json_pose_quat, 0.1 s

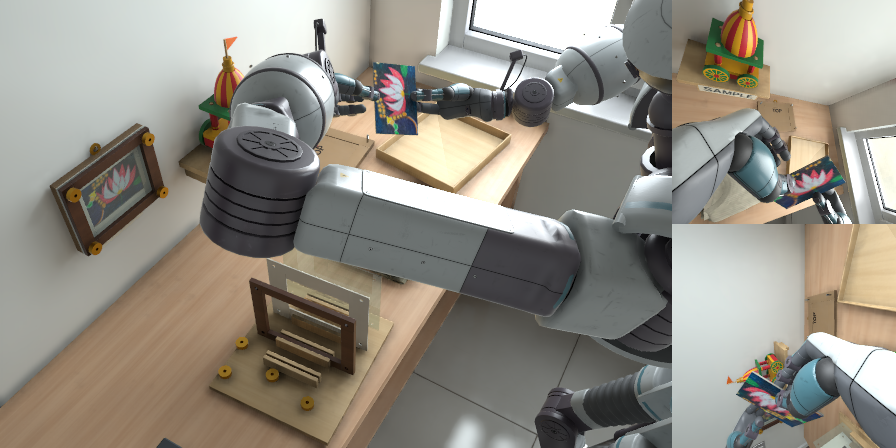R 597 -257 328, 57 76 31, 71 -28 -64, 0, tips 21 47 153, 34 65 154, 9 65 155. L 665 -153 362, -44 -79 -43, -77 9 63, 24, tips 21 -36 153, 30 -80 155, 6 -80 155. Base. Camera 115 820 1112, 38 -60 -71, -85 -53 -1
{"right": {"position": [0.597, -0.257, 0.328], "rotation": [0.600, -0.585, -0.052, -0.544], "gripper": 0.000, "thumb": [0.021, 0.047, 0.153], "index": [0.034, 0.065, 0.154], "middle": [0.009, 0.065, 0.155]}, "left": {"position": [0.665, -0.153, 0.362], "rotation": [0.530, 0.670, -0.514, 0.075], "gripper": 0.024, "thumb": [0.021, -0.036, 0.153], "index": [0.030, -0.080, 0.155], "middle": [0.006, -0.080, 0.155]}, "base": [0.000, 0.000, 0.000]}

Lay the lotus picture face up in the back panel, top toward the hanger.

{"right": {"position": [0.598, -0.257, 0.329], "thumb": [0.024, 0.071, 0.143], "index": [0.031, 0.053, 0.150], "middle": [0.008, 0.053, 0.148]}, "left": {"position": [0.687, -0.132, 0.372], "rotation": [0.511, 0.669, -0.534, 0.085], "thumb": [0.021, -0.035, 0.154], "index": [0.030, -0.080, 0.154]}}
